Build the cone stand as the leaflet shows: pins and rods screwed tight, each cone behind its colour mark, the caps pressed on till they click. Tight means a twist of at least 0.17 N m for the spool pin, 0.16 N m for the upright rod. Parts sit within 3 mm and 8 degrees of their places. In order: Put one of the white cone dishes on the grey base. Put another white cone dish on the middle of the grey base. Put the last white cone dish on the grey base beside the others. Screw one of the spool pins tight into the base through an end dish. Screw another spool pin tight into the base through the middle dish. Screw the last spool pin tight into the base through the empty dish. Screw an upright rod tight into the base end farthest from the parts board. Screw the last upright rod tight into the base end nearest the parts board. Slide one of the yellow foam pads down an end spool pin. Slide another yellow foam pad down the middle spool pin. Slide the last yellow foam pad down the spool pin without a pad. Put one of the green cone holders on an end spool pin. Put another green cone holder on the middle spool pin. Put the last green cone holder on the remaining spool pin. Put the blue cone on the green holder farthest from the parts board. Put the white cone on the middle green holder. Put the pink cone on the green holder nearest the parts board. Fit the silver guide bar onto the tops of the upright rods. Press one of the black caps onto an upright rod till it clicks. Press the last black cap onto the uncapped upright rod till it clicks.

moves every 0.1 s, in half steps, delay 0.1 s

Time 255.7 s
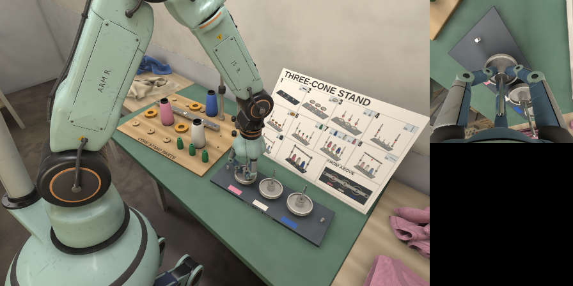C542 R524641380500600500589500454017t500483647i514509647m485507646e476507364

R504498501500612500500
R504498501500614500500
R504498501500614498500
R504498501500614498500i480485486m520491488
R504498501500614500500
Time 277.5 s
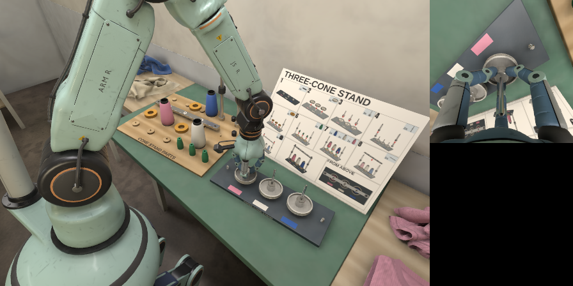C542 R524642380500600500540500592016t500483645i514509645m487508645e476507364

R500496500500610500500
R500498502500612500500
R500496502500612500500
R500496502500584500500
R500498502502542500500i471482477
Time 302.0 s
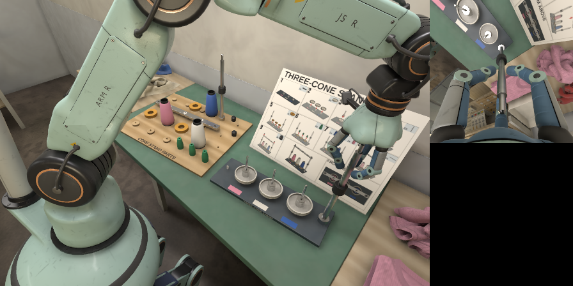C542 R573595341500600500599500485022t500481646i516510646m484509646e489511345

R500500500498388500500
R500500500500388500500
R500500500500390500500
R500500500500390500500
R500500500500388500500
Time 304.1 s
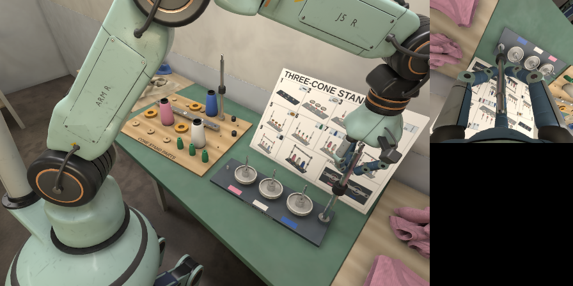C542 R573595341500600500426500567013t500485647i512508646m488507647e489511345

R500500500500548500500t500503499i497498499m504497498
R500502500500588502500t500509495i490494493m511493493
R500502500500606502500t500514493i484492490m517490490
R500500500500612500500t500515492i483492489m518488488
R500500500500612500500t500515492i481491488m518486487
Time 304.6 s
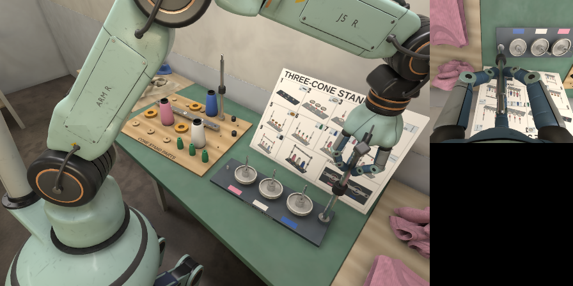C542 R573596341500600500484500599008t500487646i510505646m490508646e489511345

R500500500500610500500t500516491i480491487m519485486
R500500500500612502500
R500500500500610502500m518485486
R500500500500612500500
R500498498500612500500
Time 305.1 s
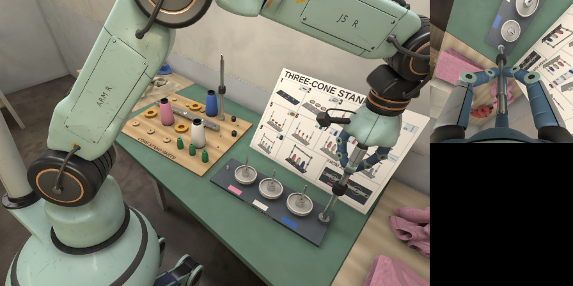C542 R573596341499600500577501564008t500488646i510505646m491508646e489511345

R500498498500610500500
R500500498500612500500i479492487m518484486
R498500500500612500500
R498500500502612500500
R500500500502612500500
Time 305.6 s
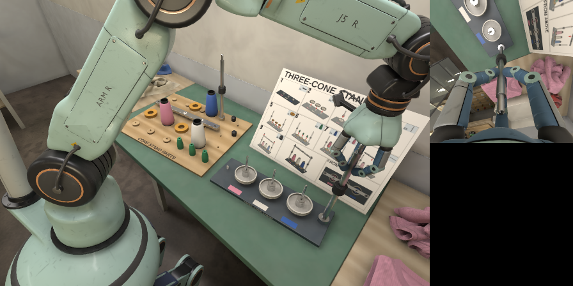C542 R573596341500600500597500476008t500488646i510505646m491508646e489511345

R499498498500610500500i479492487m517483486
R498500500500612500500
R498500500500610500500
R498498500500612500500
R498498500500612502500
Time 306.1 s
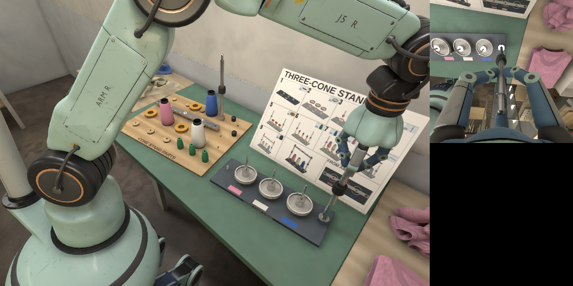C542 R573596341501600500518500402008t500488646i510505646m490507646e488511345

R498500500500612500500
R498500500500610500500i479493486m517483486
R498498501500612500500
R500500502500612500500
R500500502500610500500
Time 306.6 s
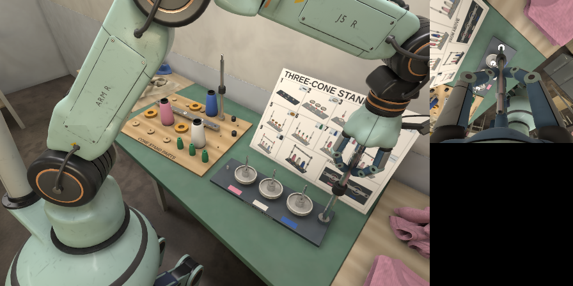C542 R573596340500600500431500428008t500488646i510505645m490507646e488511345

R500498502500602500500i479494487m517483486
R500498502500562500500
R500498502500524500500
hold
hold
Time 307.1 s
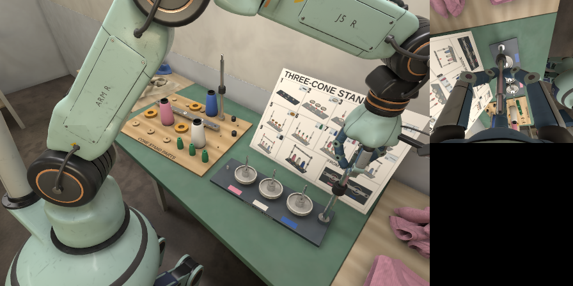C542 R573596340500600499401500490008t500488646i509506645m489506646e488511345

R500498502500496500500t500512494i485495491m514488490
R500498502500494500500t500504498i495498497m505495497
R500498502500494500500t500499500i501500500m499500500
R500500502500486500500t500497500i502502500m497501500
R500500502500450500500t500496500i503502500m497502500
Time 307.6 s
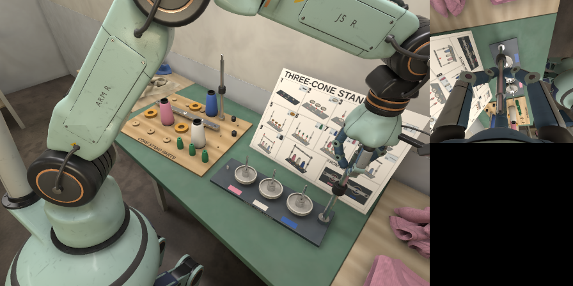C542 R573596340500600499401500487010t500486646i510506646m488507646e488511345

R500500500500412500500
R500500500500392500500t500499500m498501500
R500500500500390500500i501501500m498501500
R500500500500390500500t500499500i502501500
R500500500500390500500i503501500
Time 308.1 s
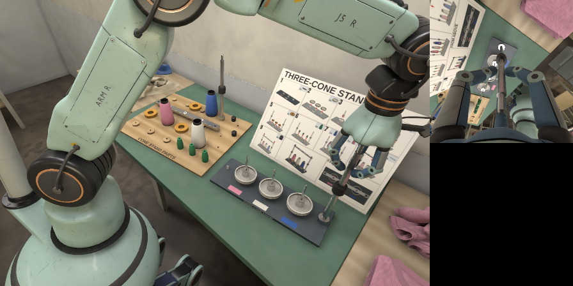C542 R573596341500600500446500416018t500483646i513508646m485509646e488511345

R500500498500388500500
R500500500500388500500t500499500
R500500500502388500500i501500501
R500500500502388500500
R500500498500390498500
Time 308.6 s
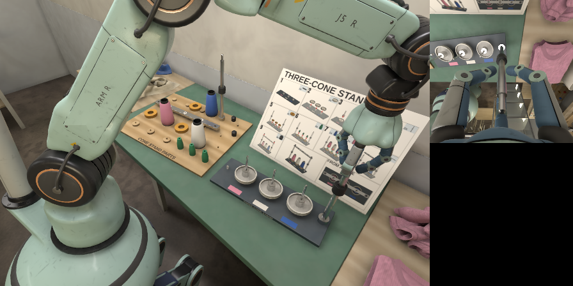C542 R573596341500600500537500407021t500481646i516509646m484509646e489511345

R500500500500388498500
R500500500500388500500
R502500500498388500500
R502500500500390500500
R500500502500390500500
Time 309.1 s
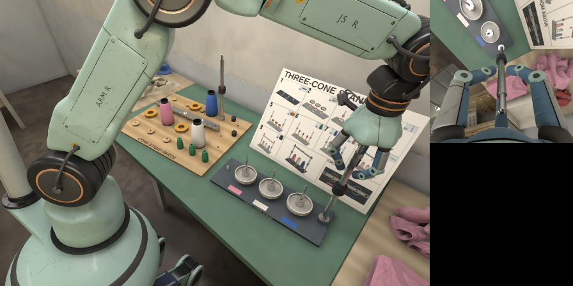C542 R573596341500600500600500496021t500481646i517509647m484509646e489511345

R500500500500390500500
R500500500500388500500
R500500500500388500500
R500500500500388498500
R500500500500388498500
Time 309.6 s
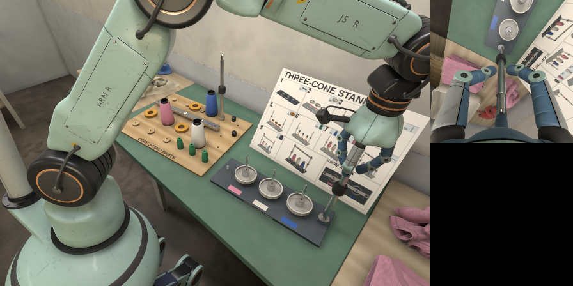C542 R573596341499600500554500584021t500481646i517509647m484509646e489511345

R498500500498388500500
R500500500498386500500
R500500502500388500500
R500500500500390500500
R498500500500396500500
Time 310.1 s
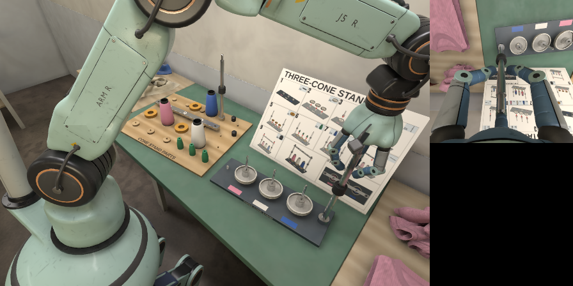C542 R573596341500600500454500589021t500481646i517509647m484509646e489511345

R500500500500434500500
R500500500500476500500
hold
hold
R500500500500502498500t500504500i495498500m504498500
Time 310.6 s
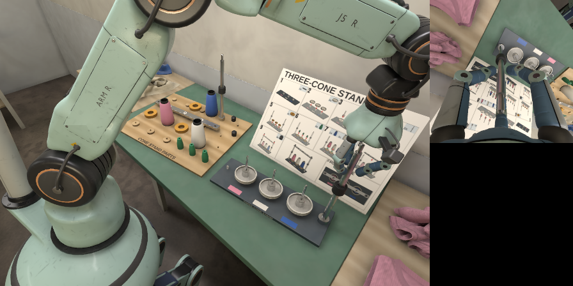C542 R573596341500600499424500564021t500481646i517509647m484509646e489511345

R500500500500504500500
R500500500500504500500t500504500i495497499m504498500
R500500500500504500500t500504500i495497499m504497500
R500500500500506500500t500504500i496497500m504497500
R500500500500512500500t500502499i497498498m504498498
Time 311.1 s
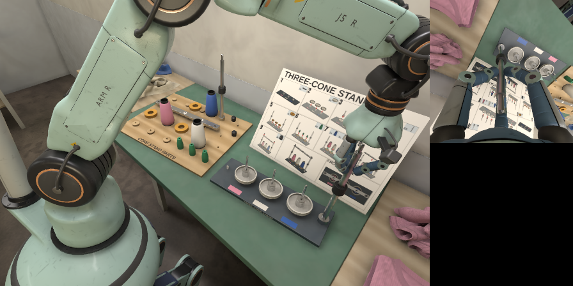C542 R573596341500600499426500567011t500486647i511506647m488507647e489511345

R500502500500548500500t500508495i489494492m512493492
R500502500500588500500t500514492i481490487m519489487
R500500500500608500500t500516491i479489486m519487486
R500498500500610500500i479490487
R500498500500610500500
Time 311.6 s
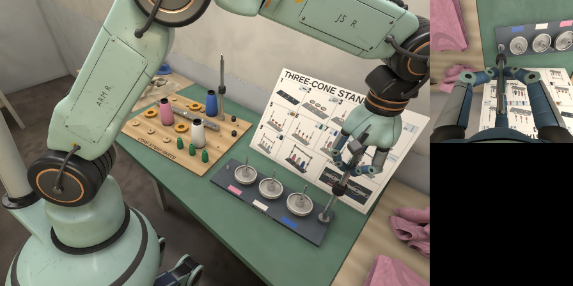C542 R573596341500600499493501600008t500487646i511505646m490507646e489511346

R500498500500610500500
R500498500500612500500
R500498500502610500500
R500498500502612500500
R500498500500610500500
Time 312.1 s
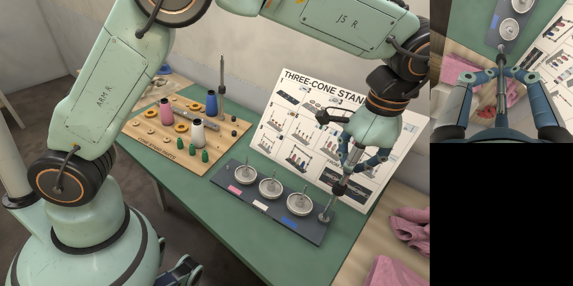C542 R573596341500600500576500565008t500487646i511505646m490507646e489511345

R500498500500612500500
R498498500500610500500
R498498500500612500500
R500498500500612500500
R500498500500610500500
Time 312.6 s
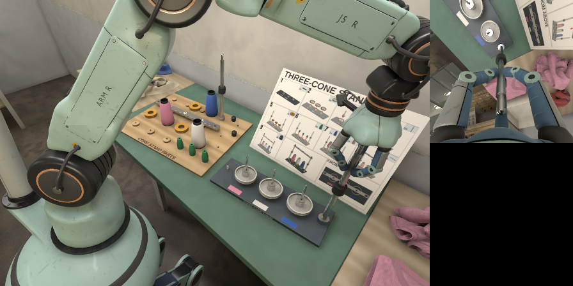C542 R573596341500600500590500457008t500487646i511505646m490507646e489511345

R498498500500612500500i479491487m518486487
R498500500500612500500
R500498500502612500500
R500498500502612500500
R498498500500612500500
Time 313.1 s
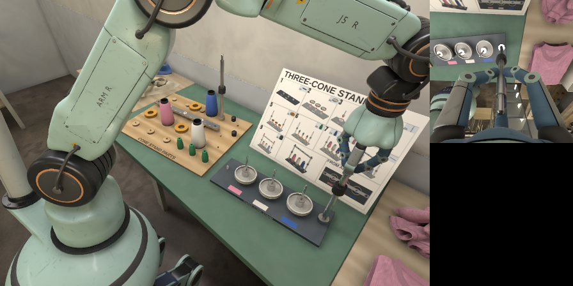C542 R573596340500600501509501400008t500487646i510505646m490507646e489511345

R498498501500612500500
R500498502500610500500
R500498500500610502500
R500498502500610502500
R500500502500612500500
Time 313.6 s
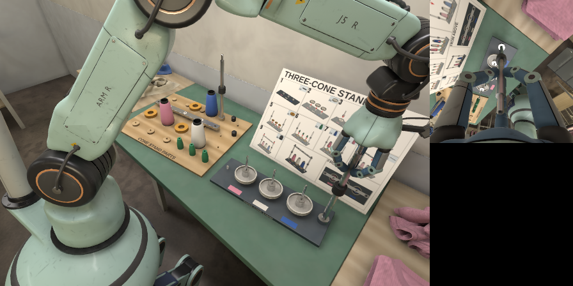C542 R573596341500600500419500442008t500487646i510505646m490507646e489511345

R500498502500604500500
R500498502500566500500
hold
Ri479492487m517485487
hold
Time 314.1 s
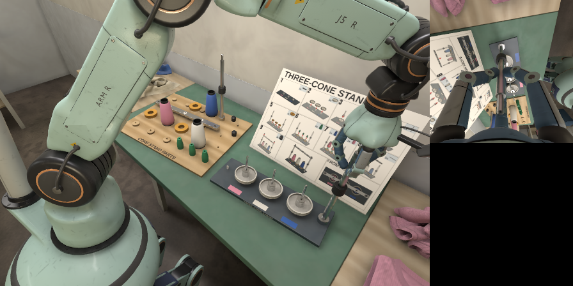C542 R573596341500600500401500488008t500487646i510505646m490506646e489511345

Rt500511494i484494491m513489491
R500498500500498500500t500504498i494498497m505496497
R500498500500496500500t500499500i501500500m499501500
R500500500500496500500t500497500i503501500m498502500
R500500500500488500500t500496500i503502500m497502500
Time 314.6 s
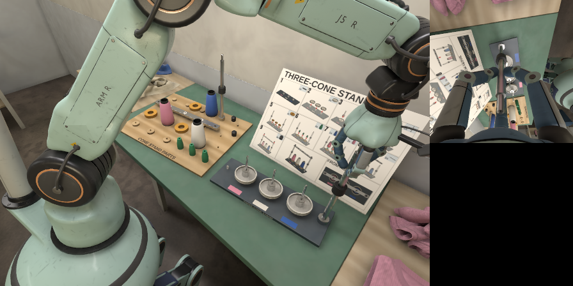C542 R573596341500600500401500486012t500486646i512506646m489507646e489511345

R500500500500450500500
R500500500500412500500t500499500i502502500m497501500
R500500500500392500500t500499500i502501500
R500500500500388500500i502501500m498501500
R500500498500388500500
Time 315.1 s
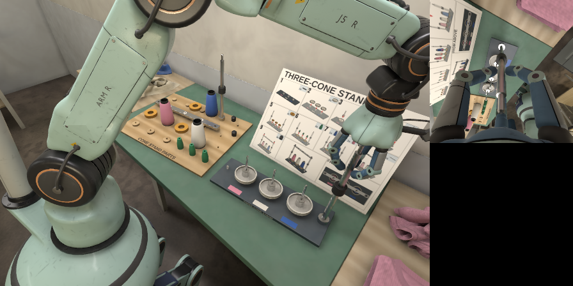C542 R573596341500600500439500421019t500482646i515508646m485509646e489511345

R500500498500390500500i501501500
R500500500500390500500t500499500m499500500
R500500500500388498500
R502500500500390498500
R500500500500388500500
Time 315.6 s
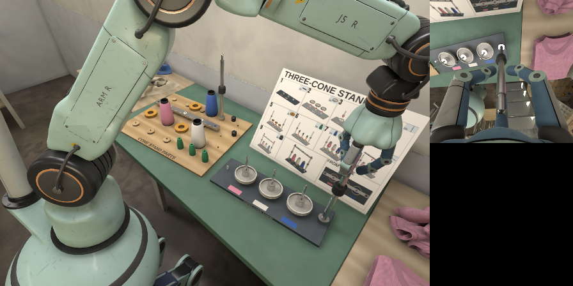C542 R573596340500600500526500404022t500481646i516509646m484510646e489511345

R500500500500388500500
R500500500500390500500
R500500500500388500500
R500500500500388500500
R500500500500388500500
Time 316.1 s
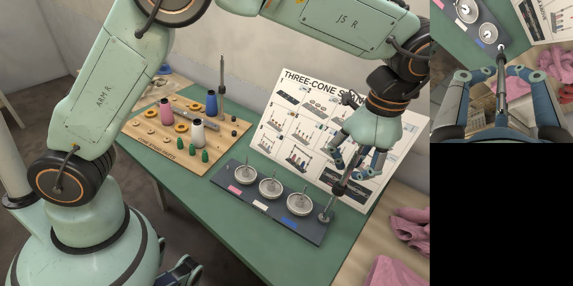C542 R573596341500600500597500475022t500481646i516509646m484509646e489511345

R500500500500390500500
R500500502500390500500
R500500502498388500500
R500500500498390500500
R500500500500390500500
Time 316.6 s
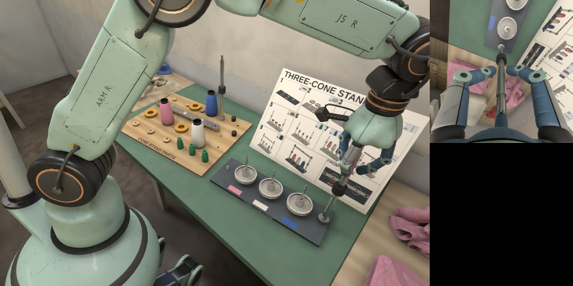C542 R573596341500600499571500571022t500481646i516509646m484509646e489511345

R500500500500390500500
R500500500500390500500
R500500500500388500500
R500500500500388500500
R500500500500388498500
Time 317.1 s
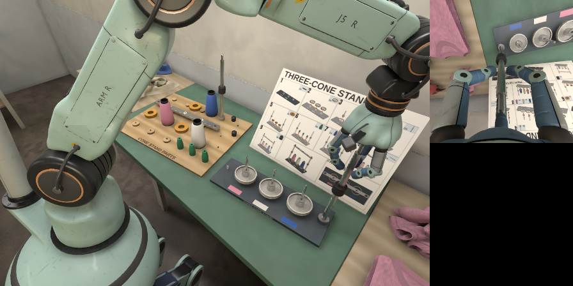C542 R573596341500600500474500597022t500481646i516509646m484509646e489511345

R500500500500398498500
R500500500500434500500
hold
hold
hold
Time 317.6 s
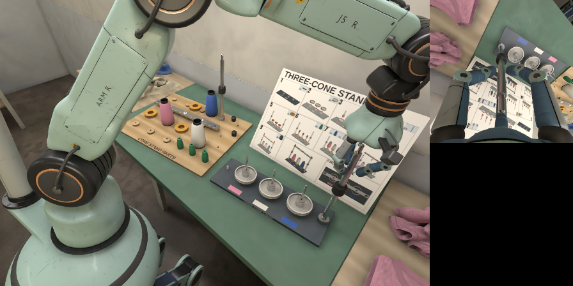C542 R573596341500600500425500566022t500481646i516509646m484509646e489511345

Rt500503500i496498500m504498500
R500500500500504500500
R500500500500506500500t500503500m504498500
Rt500503501i496498500m504498500
R500500500500504500500t500503501i496498500m504498500
R500500500500512500500t500504500i498499500m504497500
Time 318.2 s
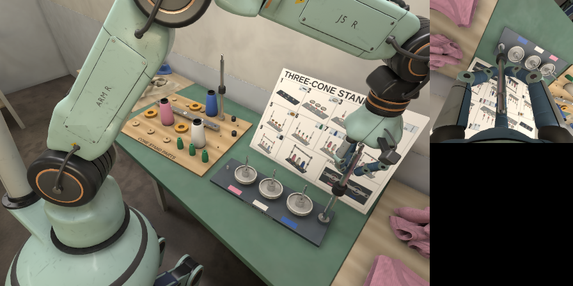C542 R573596341500600500427500568012t500486647i512507647m488507647e489511345

R500500500500550500500t500501499m501499499
R500502500500588500500t500507497i491495495m509495495
R500502500500606500500t500513493i482491489m516490489
R500500498500610502500t500517491i477489485m520486485
R500500498500610502500
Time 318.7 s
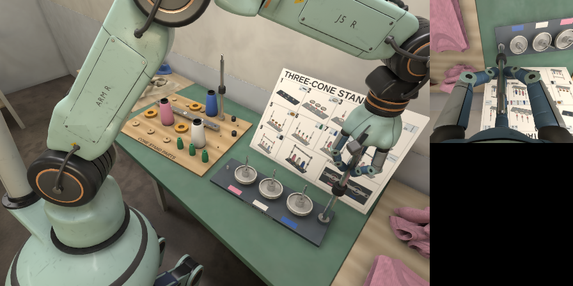C542 R573596341500600500494500600008t500488646i511505646m491507646e489511345

R500500500500612500500
R498500500500610500500
R500500500500610500500m518485486
R500500500500610500500
R500498500502612500500
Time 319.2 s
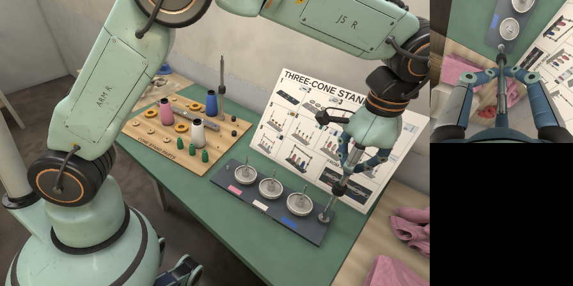C542 R573596341500600499584500555008t500488646i511505646m491507646e489511345

R500500500502610500500
R500500500500612500500i478491485
R498498500500610502500
R500500500500612500500
R500500500500612500500
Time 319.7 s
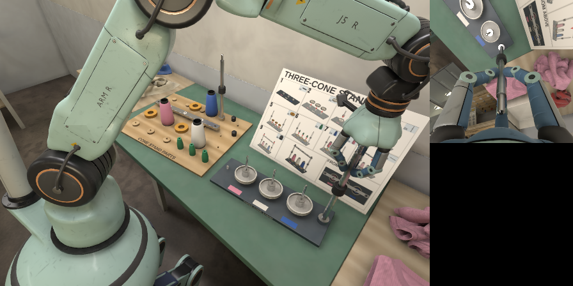C542 R573596341499600500594501466008t500488646i511505646m491507646e489511345

R498498500500610500500
R500500500502610500500
R500500500500610500500
R498498500500612500500
R500498500500610500500
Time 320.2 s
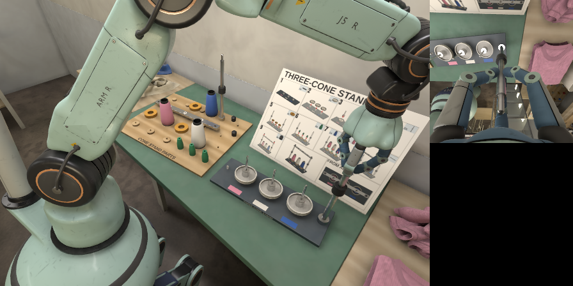C542 R573596341500600500519500402008t500488646i511505646m491507646e489511345

R500500500500612500500i478492486m518484486
R500500500500610500500
R500498500500610500500
R500498500500612500500
R500500500500610500500
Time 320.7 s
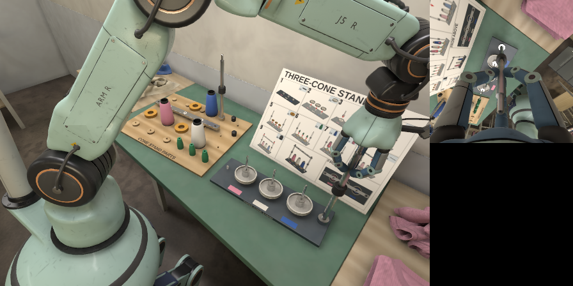C542 R573596341500600500418500443008t500488646i510506646m490506646e489511345

R500500500500604500500
R500498500500566500500
hold
hold
hold
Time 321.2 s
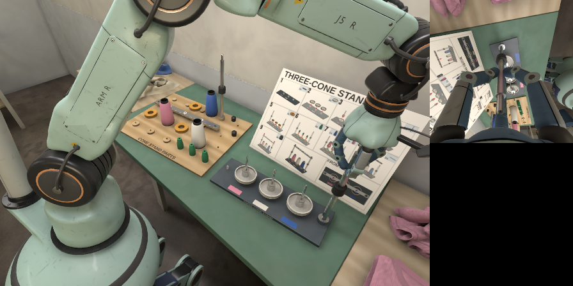C542 R573596341501600500401501489008t500488646i510506646m490506646e489511345

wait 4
Rt500508496i488496494m509492494
R500498500500498500500t500499500i499500500m501500500
R500498500500496500500t500498500i502501500m498501500
R500498500500488500500t500496500i503502500m497502500
R500500500500450500500i503502499m497501499
R500500500500410500500
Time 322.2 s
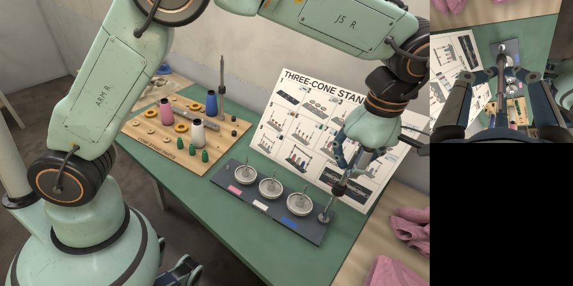C542 R573596341501600500401501484013t500485646i513507646m488508646e488511345

R500500498500392500500t500498500i502501500m497501500
R500500498500390500500i502501501
R500500500500390500500
R500500500500388500500t500499500
R498500500500390500500
